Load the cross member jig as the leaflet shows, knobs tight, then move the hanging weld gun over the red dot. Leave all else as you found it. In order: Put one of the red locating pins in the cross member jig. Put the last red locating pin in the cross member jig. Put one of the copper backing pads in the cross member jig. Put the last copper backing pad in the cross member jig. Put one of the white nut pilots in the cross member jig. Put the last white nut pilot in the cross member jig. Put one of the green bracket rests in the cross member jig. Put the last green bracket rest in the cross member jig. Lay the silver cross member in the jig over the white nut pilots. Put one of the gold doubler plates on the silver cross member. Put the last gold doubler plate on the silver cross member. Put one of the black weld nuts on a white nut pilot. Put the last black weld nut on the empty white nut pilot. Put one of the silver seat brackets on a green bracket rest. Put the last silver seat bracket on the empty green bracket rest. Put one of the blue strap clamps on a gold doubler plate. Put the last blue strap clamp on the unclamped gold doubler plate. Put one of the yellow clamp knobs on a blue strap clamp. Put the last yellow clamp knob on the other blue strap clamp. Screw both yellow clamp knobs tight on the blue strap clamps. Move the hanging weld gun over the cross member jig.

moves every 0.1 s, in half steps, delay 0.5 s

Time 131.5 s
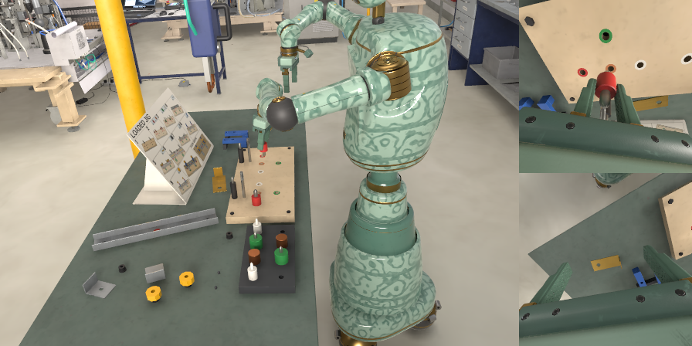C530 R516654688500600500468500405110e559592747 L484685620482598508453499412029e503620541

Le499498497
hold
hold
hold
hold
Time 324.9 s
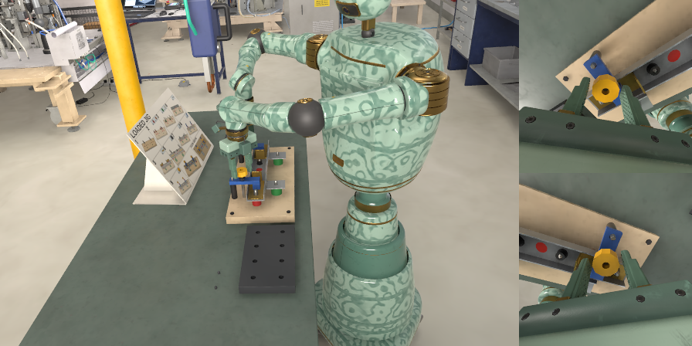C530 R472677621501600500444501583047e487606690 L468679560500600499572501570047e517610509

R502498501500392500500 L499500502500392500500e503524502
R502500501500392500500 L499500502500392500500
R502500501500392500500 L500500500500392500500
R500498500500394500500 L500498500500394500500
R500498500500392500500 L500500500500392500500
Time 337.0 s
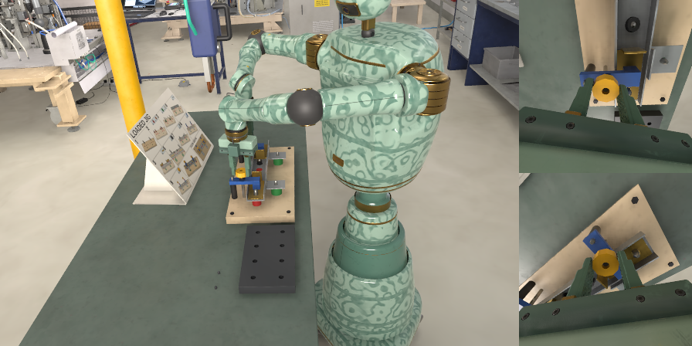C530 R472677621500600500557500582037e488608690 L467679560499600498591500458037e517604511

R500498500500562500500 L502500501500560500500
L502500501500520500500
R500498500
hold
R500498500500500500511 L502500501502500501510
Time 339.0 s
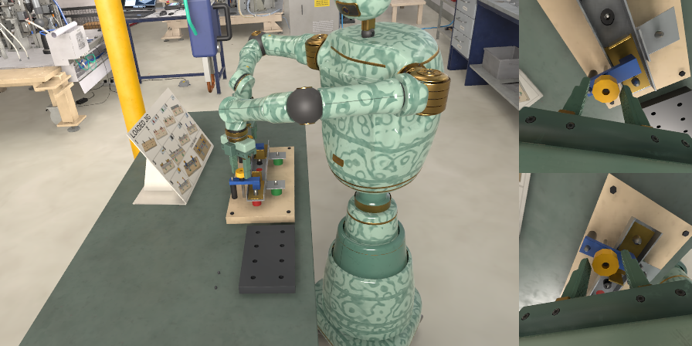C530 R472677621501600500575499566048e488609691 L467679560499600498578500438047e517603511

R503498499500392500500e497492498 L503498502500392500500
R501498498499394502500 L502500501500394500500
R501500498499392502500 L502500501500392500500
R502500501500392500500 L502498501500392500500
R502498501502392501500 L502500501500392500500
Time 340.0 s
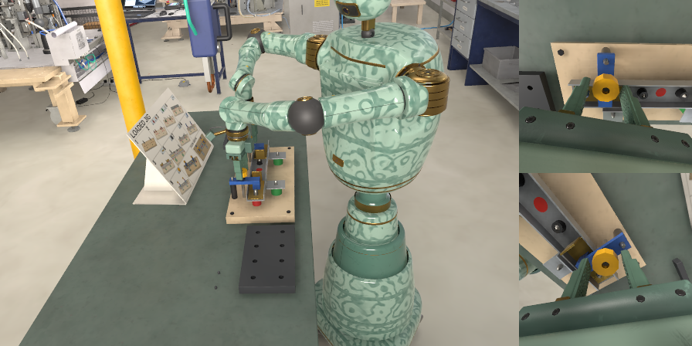C530 R472677621501600500406501534048e487606690 L468679560500600499518501598047e517609509

R503498499500392500500 L500498500500392500500
R502500501500392500500e498490499 L500500500500392500500
R502500501500392500500 L497500501500394500500
R500498500500392500500 L498500499501392498500e502526504
R500498500500392500500 L500498500501392498500
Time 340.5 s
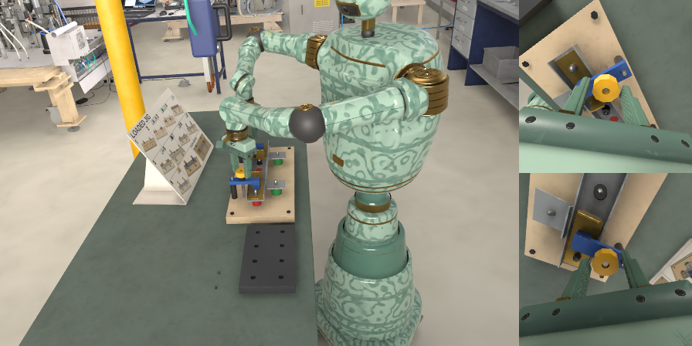C530 R472678621501600500422501437048e487605690 L468679561499600499424500566047e518614509

R500498500500392500500 L501500498500392500500
R502500501500402500500 L501500498500402500500
R502500501499438502500 L500500500500438500500
Re500494500 L500498500500480500500
R500498500502498501500
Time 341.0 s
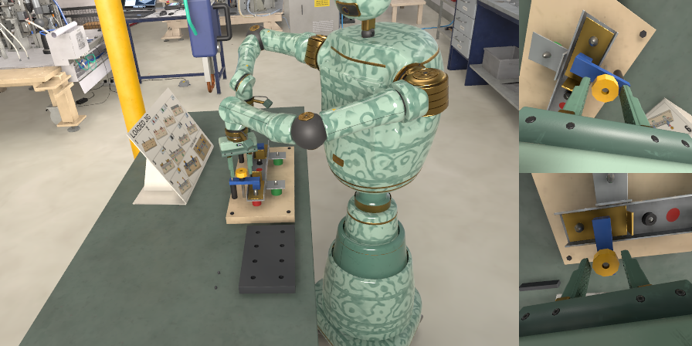C530 R472677621501600500515500401048e487603689 L467679561499600500405499468047e518619509

hold
L500500500500500500500
R502500501 L500500500
hold
hold
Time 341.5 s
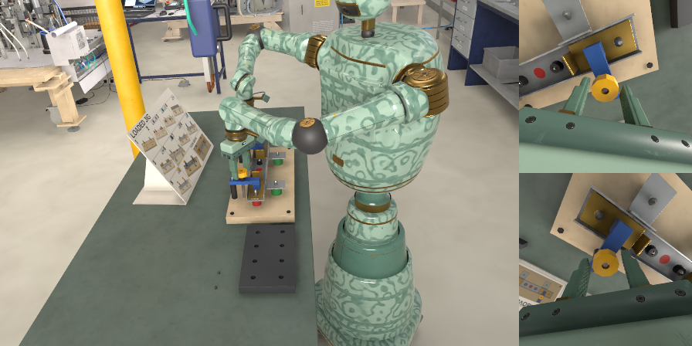C530 R472677621500600500567500426048e487602690 L467679561499600499439499421047e519623510

R501500498500500500460 L503500499500500500460
R500500500500500500460 L502500501500500500460
R500498500500500500460 L498498499500500500463
R502498501498500499490
R502498501498524499490 L498498499499526502500
R503498499500568500490 L500500500499570502500
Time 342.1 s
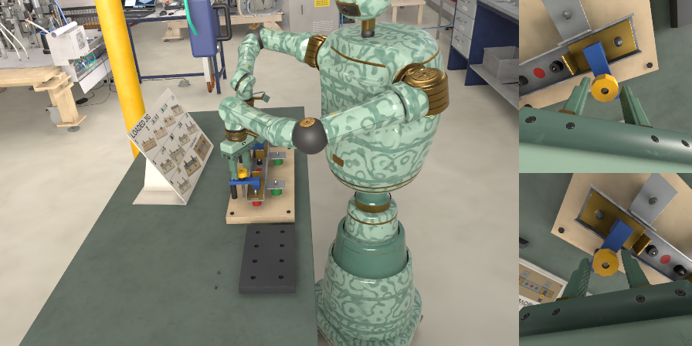C530 R472677621500600500567500426048e486602689 L467679561499600499439499421047e519623510

R503498499500600500500 L500500500499598502500
R501498498498606499500 L500500500499606502500
R501498498498608499500 L502500501499608502500
R501498498498608499500 L502500501499608502500
R501498498498608499500e500500500 L503500499499608502500
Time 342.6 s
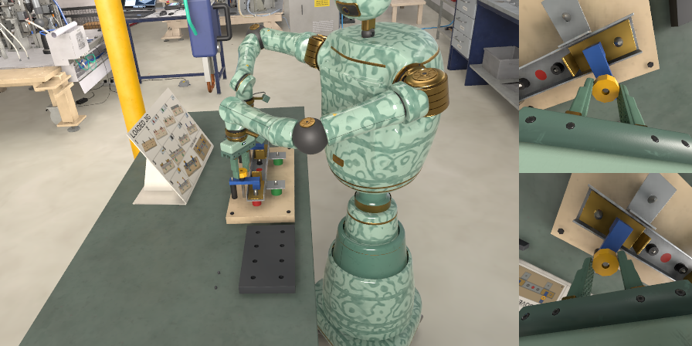C530 R472677621500600500562500421037e487602689 L467679561499600500433499426037e519623510

R500498500498608499500 L503500499499608502500
R500498500498608499500 L503500499501608503500
R500498500500608500500 L503500499501608503500e499490497
R500498500500606500500 L503500499499608502500
R500498500500608500500 L503500499500608500500
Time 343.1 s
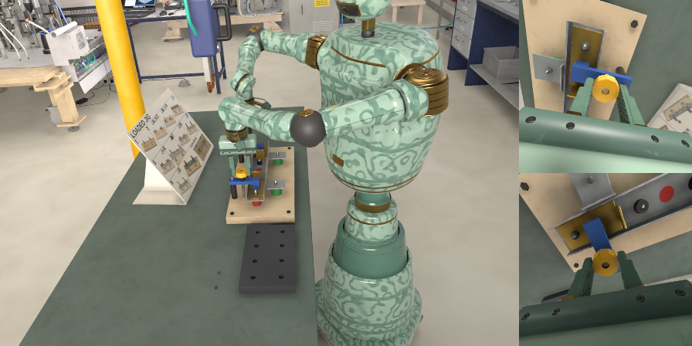C530 R472678621500600501467501406037e487604689 L468679561500600499401500516037e518617509

R500498500500608500500 L503500499500608500500
R500498500500608500500 L503500499500608500500
R500498500500608500500 L503500499500606500500
R500498500500608500500e501500503 L503500499500608500500
R500498500500608500500 L503500499500610500500
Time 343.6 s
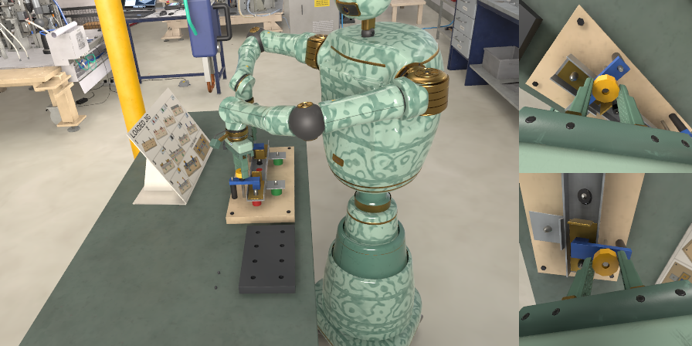C530 R472678621501600500402501480037e487605689 L468679561499600499464501593037e517612509

R502498501500608500500 L503500499500608500500
R502498501500608500500 L501500498500606500500
R502498501500608500500 L501500498500608500500
R502498501500608500500 L501500498500608500500
R502498501500608500500e502500504 L500500500500608500500
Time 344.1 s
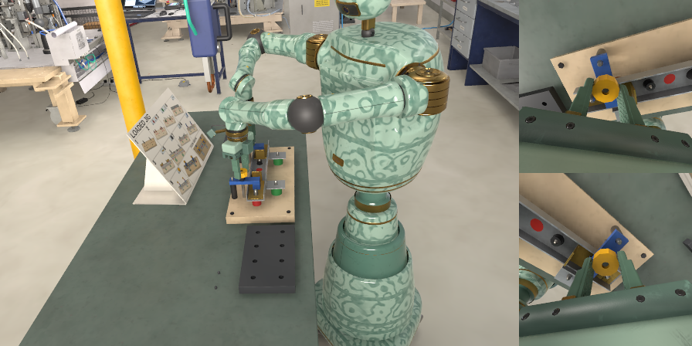C530 R472678621501600500433500574037e487606690 L468679560500600499561501579037e517608510

R502498501500606500500 L500500500500606500500
R502498501500606500500 L500500500502606501500
R502498501500608500500 L500500500502608501500
R502498501500608500500 L502500501500610500500
R502498501500608500500e500498500 L502500501500608500500
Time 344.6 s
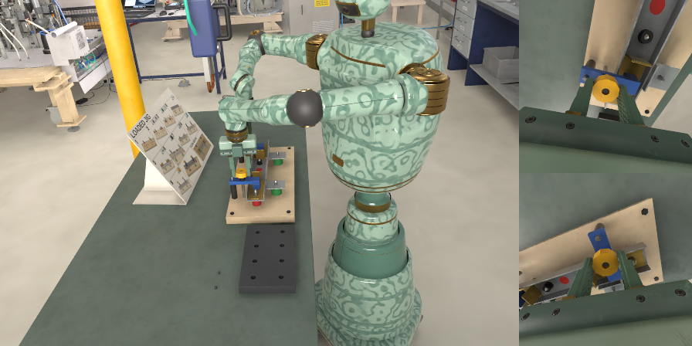C530 R472678621501600500530500595037e488608690 L467679560499600498599501487037e517604511

R502498501499608502500 L501500503502608501500
R502498501499584502500 L502500501502584501500
R502498501500540500500 L502500501502540501500
R500498500500510500500
hold
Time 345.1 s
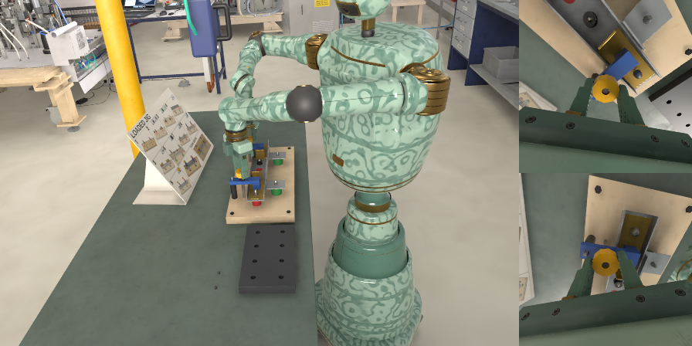C530 R472678621501600500597499524037e488609690 L467679560499600499540499408037e517602512

hold
R502498501500500500510 L502500501500500500511
hold
hold
R500500500
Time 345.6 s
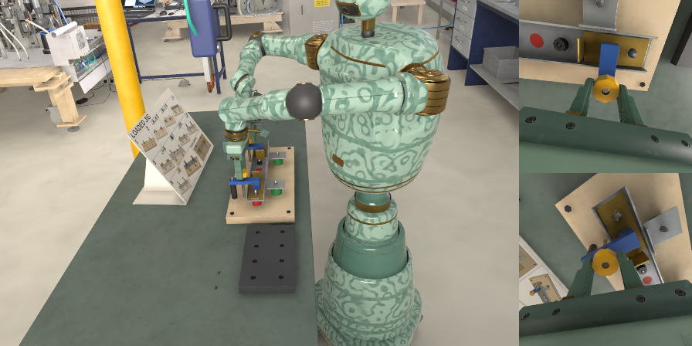C530 R472678621501600500594499465037e488609691 L467679560499600499482499402037e517601513

hold
hold
hold
hold
R500498500500474500500 L500498500500474500500
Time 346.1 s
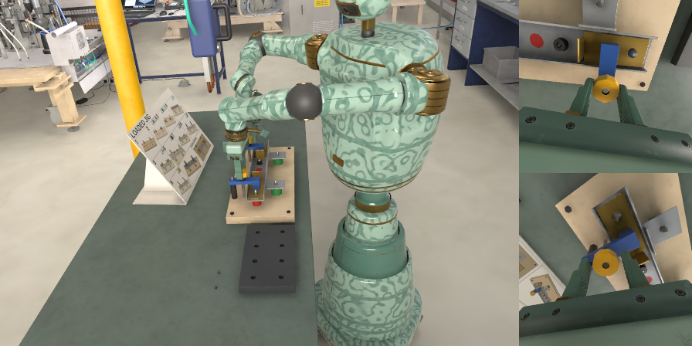C530 R472678621501600500594499465047e488609691 L467679560499600499482499402037e517601513

R500498500500430500500 L501498498500430500500e502508492
R500500500500402500500 L501498498500402500500
R501500498500394500500 L501500498500394500500
R502500501500392500500 L501500498500392500500
R502498501499392502500 L501500498500392500500
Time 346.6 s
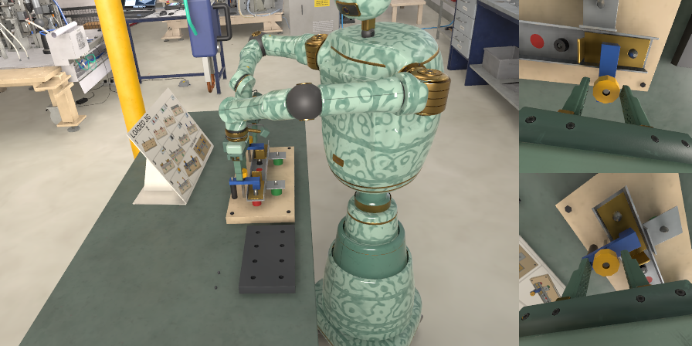C530 R472678621501600500595499468047e488609691 L467680561499600499485499401048e517601513

R500498500499392502500e498490496 L501498498500392500500
R501500498502394501500 L503498499500394500500
R501500498502392501500 L503500499500394500500
R500498500500392500500 L503500499500392500500e502514492
R500498500500392500500 L503500499500392500500
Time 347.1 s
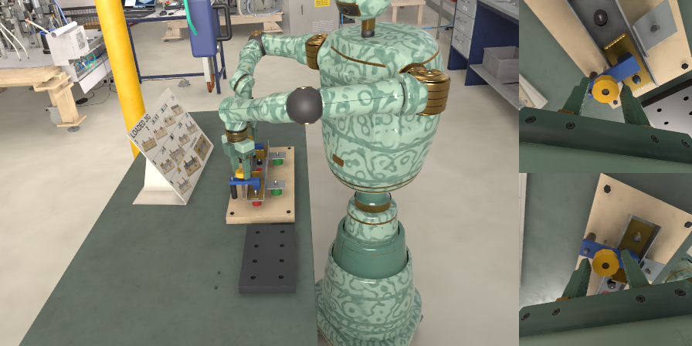C530 R472678621501600500581499558047e488609691 L467680560499600499571500430048e517603512

R503500499500394500500 L502498501500392500500
R503500499500392500500 L503500502500392500500
R501498498500392500500 L502500501499394502500
R501498498500394500500 L502498501500394500500
R502500501500392500500e498490499 L502498501500392500500e503520495
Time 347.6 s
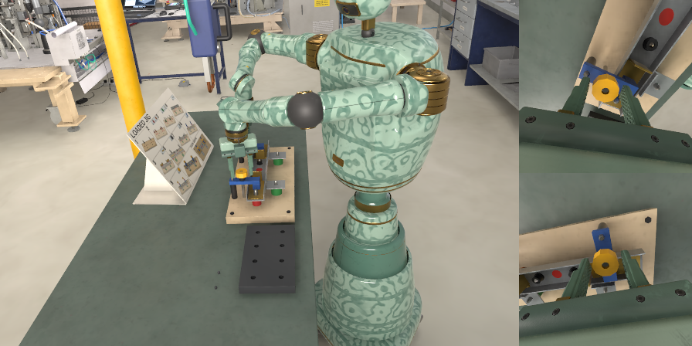C530 R472678621501600500492500600047e487607690 L468679560500600499597501525048e517605510

R502500501500392500500 L502500501500390500500
R501498498500392500500 L501500503500392500500
R503498499500392500500 L499500502500392500500
R502498501500394500500 L500500500500394500500
R502500501500392500500 L500498500500392500500
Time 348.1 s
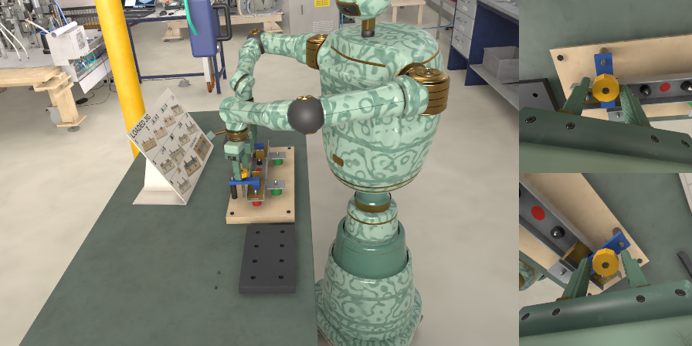C530 R472678621501600500410501544047e487607690 L468679560499600499528501596048e517608509

R500500500500392500500e497488498 L500498500500392500500
R500500500500392500500 L499500502500392500500
R500498500500392500500 L499500502500392500500
R502498501500392500500 L500498500501392498500
R502498501500392500500 L500500500501392498500
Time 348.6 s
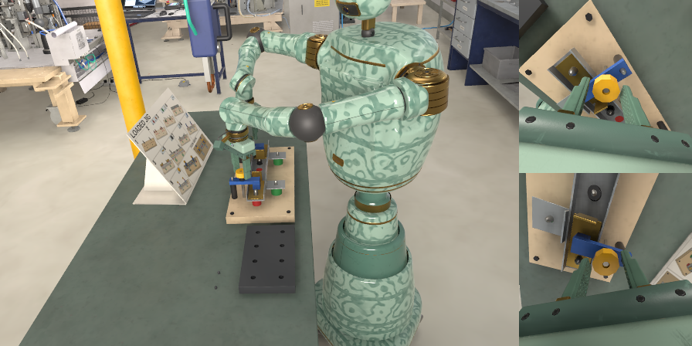C530 R472678621501600500416501446047e487605690 L468680561499600499432500573048e518613509

R502500501500392500500 L498500499500394500500
R500500500500392500500 L499500497500394500500e505526503
R500500500500418500500 L501498498500416500500
R500498500502462501500 L500500500500460500500
R502498501502490501500
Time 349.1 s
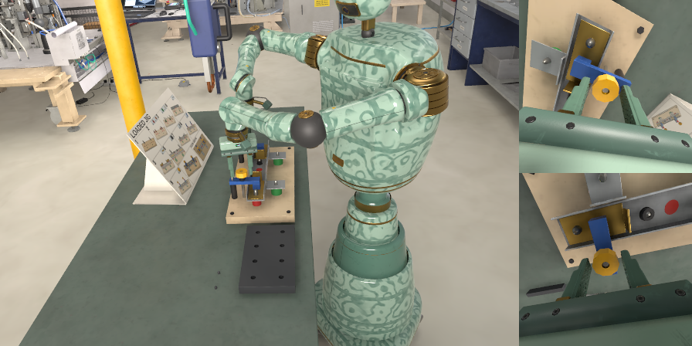C530 R472678621501600500504500400047e487603689 L467679561499600500402499478048e518618509

hold
hold
R500500500500502500460 L503498499500500500460
R500500500500502500460 L503498499500500500460
R502500501500500500465 L499500497500500500464
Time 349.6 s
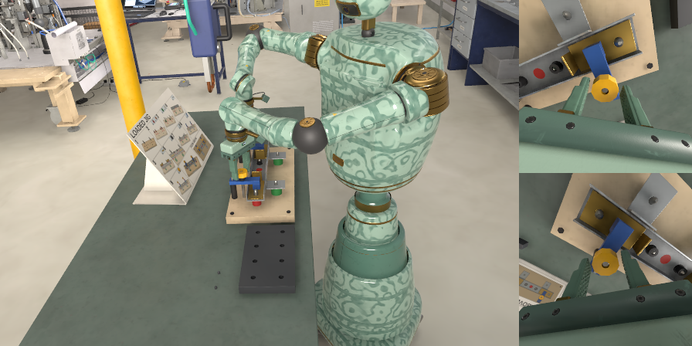C530 R472678621500600500567500426047e486602689 L467680561499600499439499421048e519623510

hold
R502500501500524500500 L501500498500524500500
R503500499500568500500 L500500500499566502500
R501500498500596500500 L500500500499594502500
R501500498500604500500e499502502 L503500499499604502500
R501500498500606500500 L503500499499604502500
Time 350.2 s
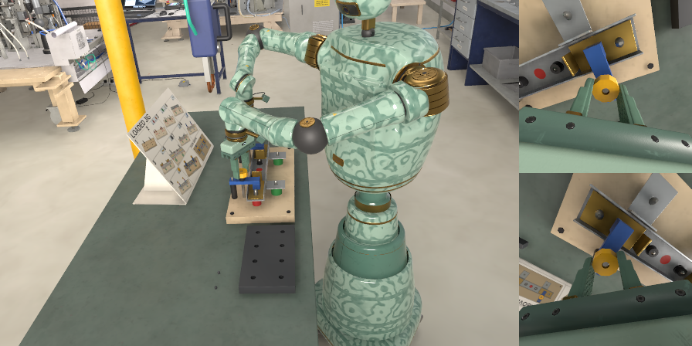C530 R472678621500600500567500426035e486602689 L467680561499600499439499421036e519623510

R501500498500604500500 L503500499499602502500
R500500500500604500500 L503500499499602502500
R500500500500604500500 L503500499499602502500
R500500500500604500500e501500503 L503500499499602502500
R500500500500604500500 L503500499499602502500
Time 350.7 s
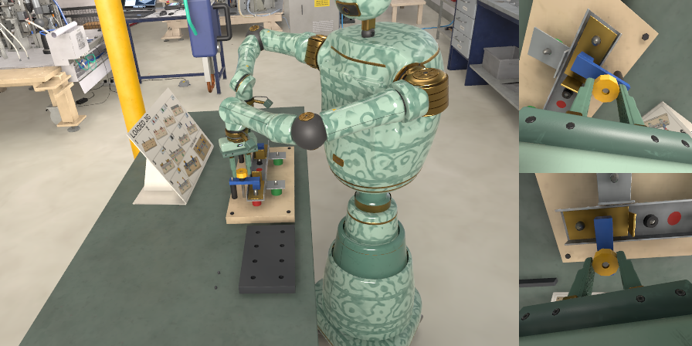C530 R472678621501600500499500400035e486603689 L468680561499600500402499482036e518619509

R500500500500602500500 L503500499499604502500
R500500500500596500500 L503500499499602502500
R500500500500580500500 L503500499499602502500
R500500500500560500500 L503500499500604500500
R500500500500548500500 L503500499500596500500
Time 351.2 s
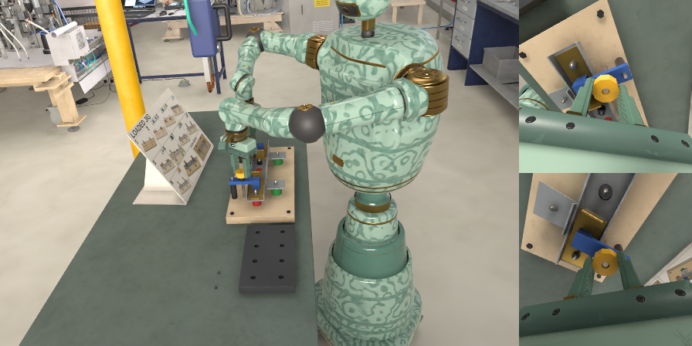C530 R472678621501600500415501447035e487605689 L468680561500600500431500572036e518614509

R500500500500546500500 L503500499500588500500
R500498500500546500500 L503500499500574500500
R500500500500546500500 L501498498500556500500
R500500500500546500500e498494499 L501498498500546500500
R500500500500546500500 L502498501500544500500
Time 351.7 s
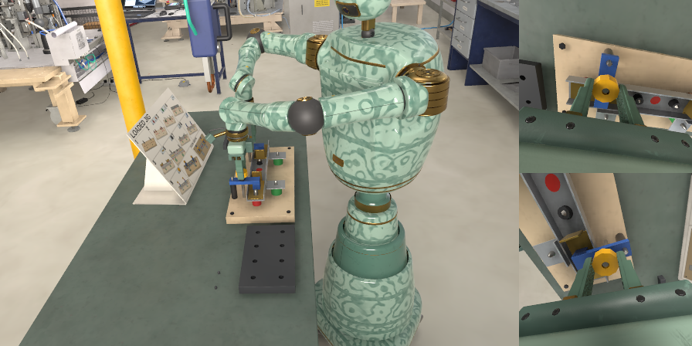C530 R472678621501600500401501514035e487606690 L468680561499600499512501599035e517609510

R500498500500548500500 L502498501500544500500
R502498501500550500500 L502498501500546500500
R502500501500538500500 L502500501500546500500
R502500501500520500500 L502500501500546500500
L502500501500548500500
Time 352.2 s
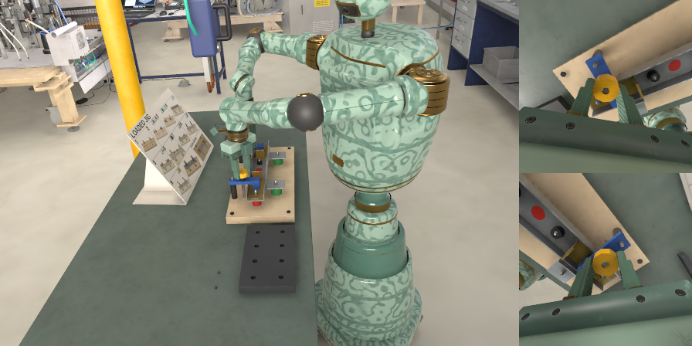C530 R472678621501600500417501556036e487606690 L468680560499600499572502569035e517607510

L501500503500550500500
L502498501500538500500
hold
L502498501500508500500
hold
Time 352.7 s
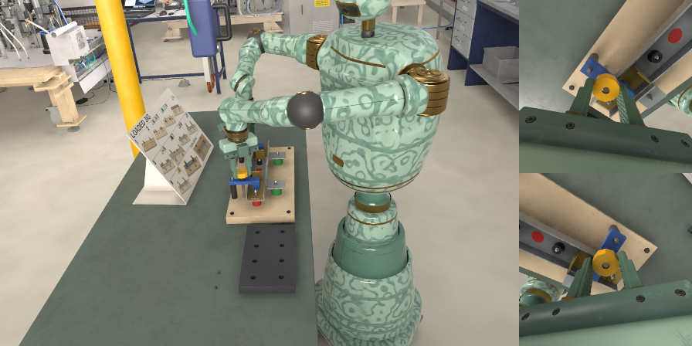C530 R472678621500600500437500578038e487606690 L468680560499600498593502536037e517605510

hold
R502500501500522500500 L502498501500520500500
R502500501500540500500 L502498501500540500500
R502498501500546500500 L502498501500548500500e501504498
R502498501501544498500 L502500501500548500500
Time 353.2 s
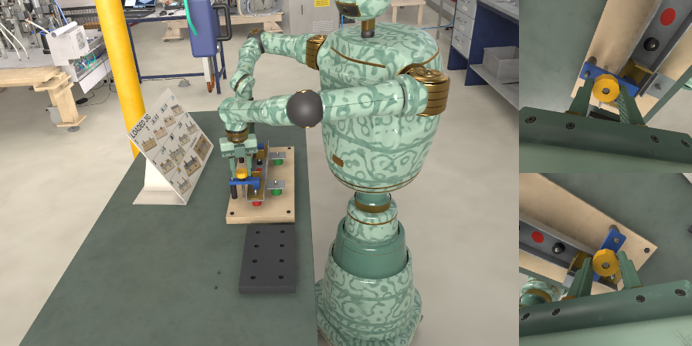C530 R472678621500600500437500578037e487606690 L467680560499600498599501515037e517605510

R502498501499528497500 L502500501501548498500
R502498501500510500500 L501500503501546498500
L502500501500544500500
L502498501500546500500
L501498498500548500500
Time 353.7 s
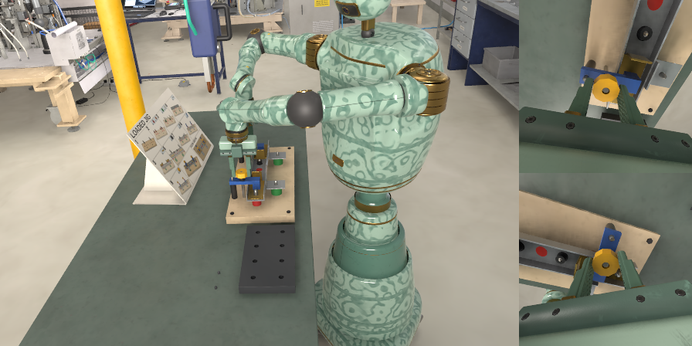C530 R472678621500600500461500592037e487607690 L467680560499600498599501488037e517605511

L501498498500546500500
L501500498500530500500
hold
hold
R500500500500520500500
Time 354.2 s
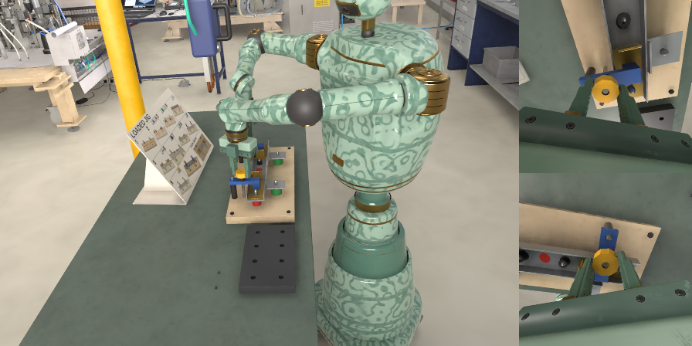C530 R472678621501600500468500595036e487607690 L467680560499600499585500448037e517604511

R500500500500540500500
R502498501500546500500
R502498501500546500500
R502498501500530500500
hold
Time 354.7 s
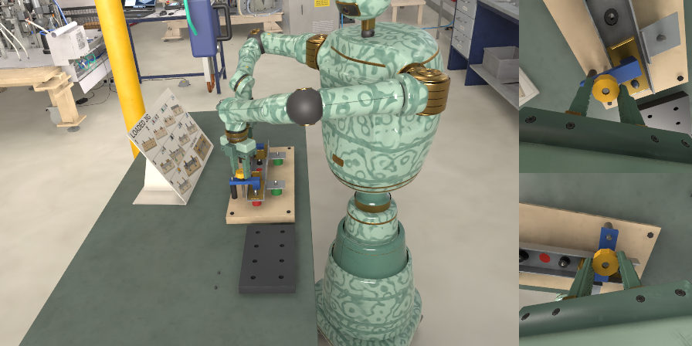C530 R472678621501600500470500595036e487607690 L467680560499600499575500434037e517604511

hold
R500500500500522500500
R500500500500542500500
R502498501500548500500
R502498501500548500500
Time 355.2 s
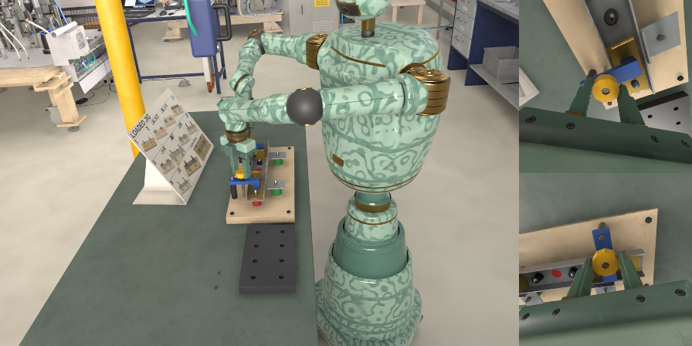C530 R472678621501600500502500600037e487607690 L467680560499600499575500434037e517604511

R502498501500546500500
R502498501500546500500
R503500499500546500500
R502500501500546500500
R502500501500546500500
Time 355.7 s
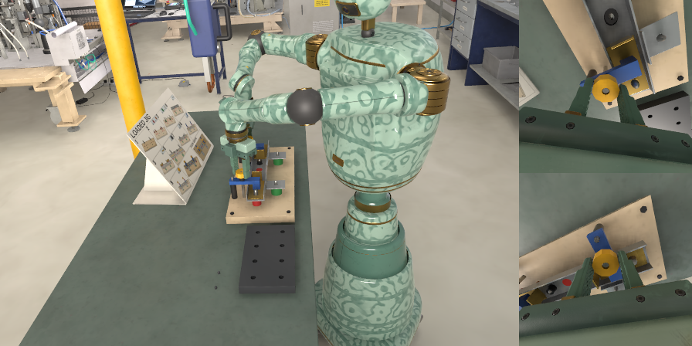C530 R472678621501600500530500596038e488608690 L467680560499600499575500434037e517604511

R502498501502544501500
R500498500502528501500
R502498501500512500500
hold
hold
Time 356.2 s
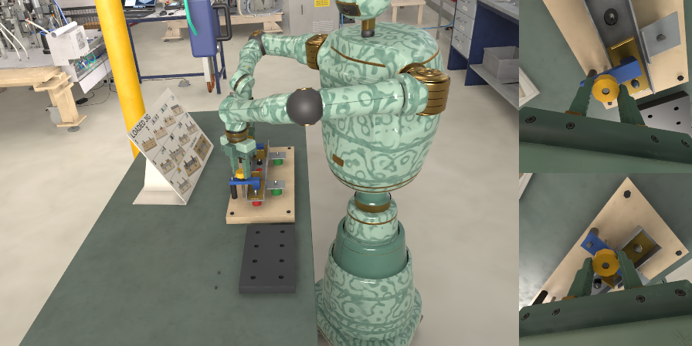C530 R472678621501600499567500574037e488608691 L467680560499600499575500434037e517604511

R500498500500502500515 L502498501500500500515
hold
hold
R503500499
L501500498
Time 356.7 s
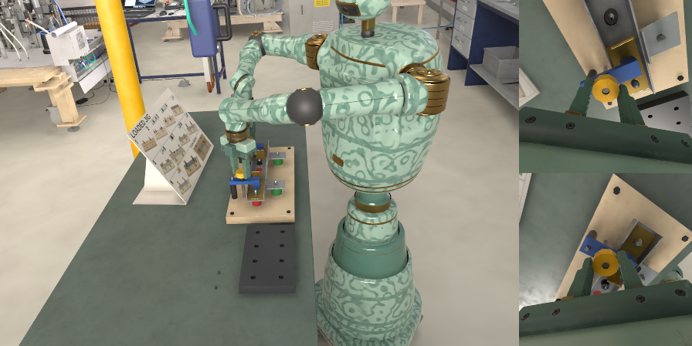C530 R472678621501600500578500563037e488609691 L467680560499600499575500434037e517603511

hold
hold
hold
R500468500500500500508 L503468499
R500438500 L509438493
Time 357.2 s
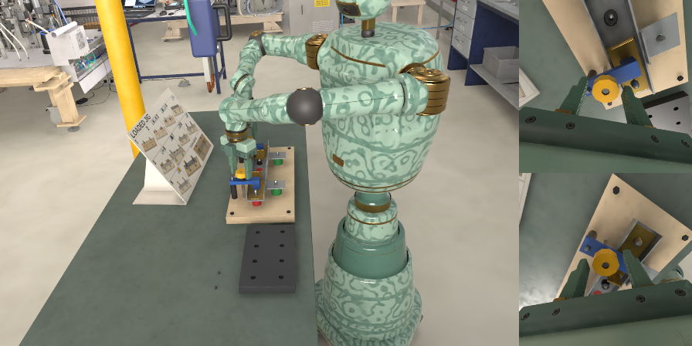C530 R472678621501600500578499562052e488609691 L467680560499600499575500434052e517603511

R502436501e504478505 L528438472500502500500
R503450499 L548452447
R501472498 L560468431
L567480426
L570484425499502497500
L570486425
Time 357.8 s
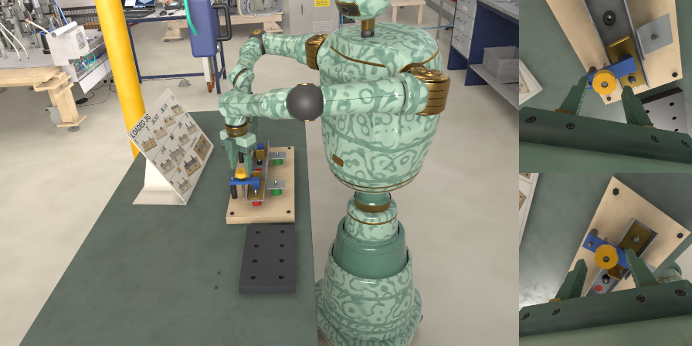C530 R472671621501600500578500562060e489607691 L468673560499600499575500434052e517599509

L568486424500502500500
L568488424
L569488422499502497500
R500498500 L570488425
L570486425
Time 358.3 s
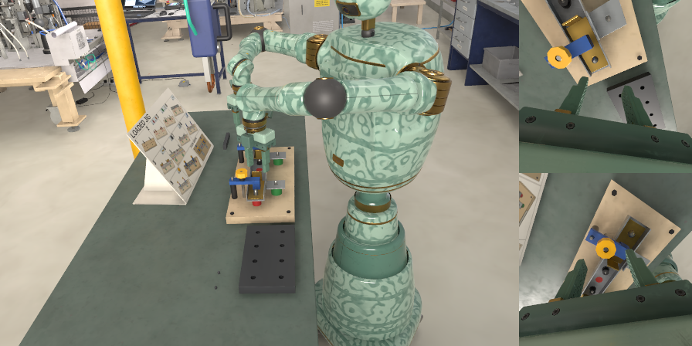C530 R472665621501600500578500562060e489605692 L484665542499600499574501433052e527590487

L570486425499502497500
L570486425
L568486424
L568488424
L568488424498502499500
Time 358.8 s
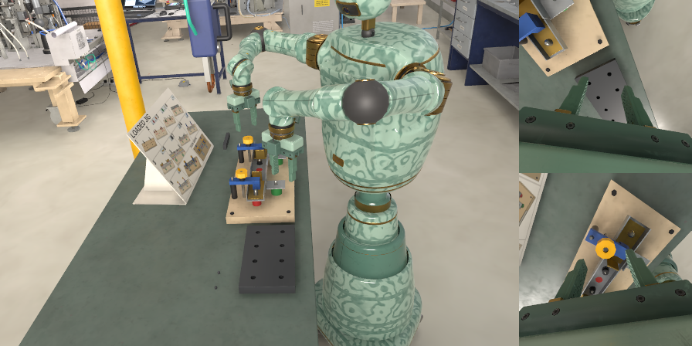C530 R472664621501600500578499562060e489605692 L502661521498600500573501432052e546585466

L566488428
L561488436501502498500
L545490452
L528494468
L514498485
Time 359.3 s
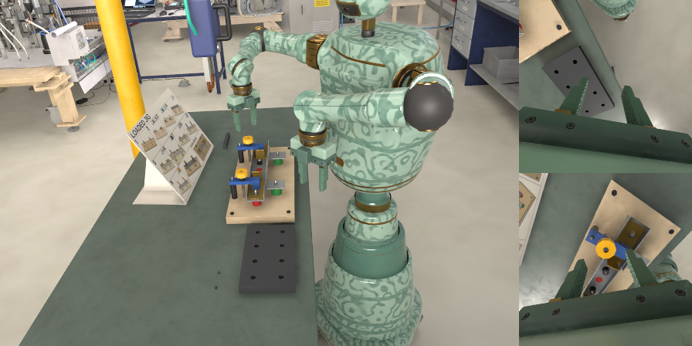C530 R472664621501600500578499562060e489605692 L521657500499600500572501431052e573584452

hold
L501500498498500499500
hold
B499500500
B495498500
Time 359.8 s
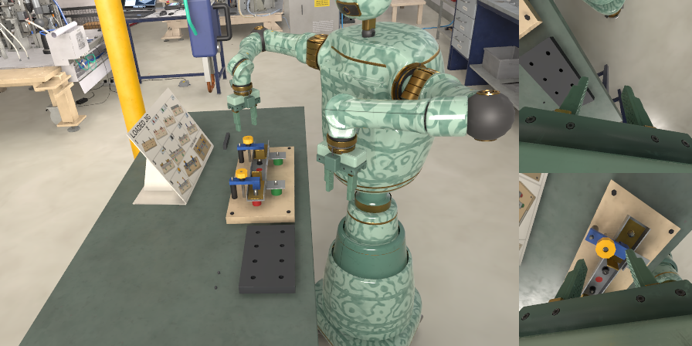C530 R472664621501600500578499562060e489605692 L534654485499600501571502430052e597589448

B486493500
B477489500
B469486500
B461482501
B456480501
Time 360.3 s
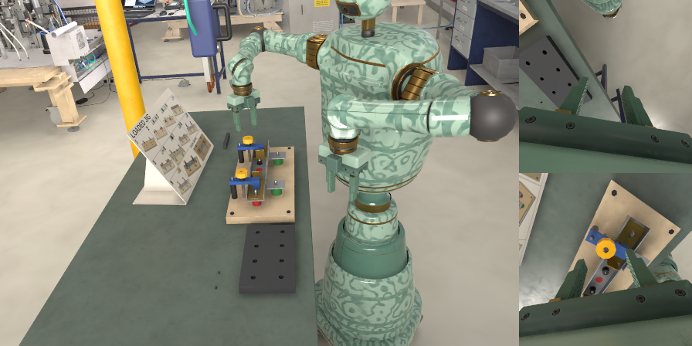C530 R472664621501600500578499562060e489605692 L535654484500600500571500430052e597589448

B453479501
B452478500
B453478500
B456480501
B461482501
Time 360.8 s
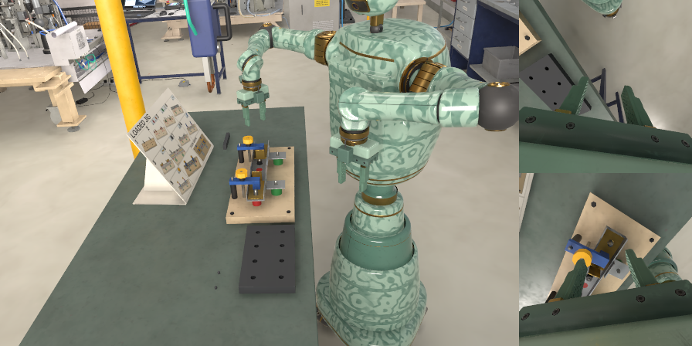C530 R482664633501600500578499562060e499605704 L545654496500600501572500430052e607589460

B469486500
B477490500
B487494500
hold
hold
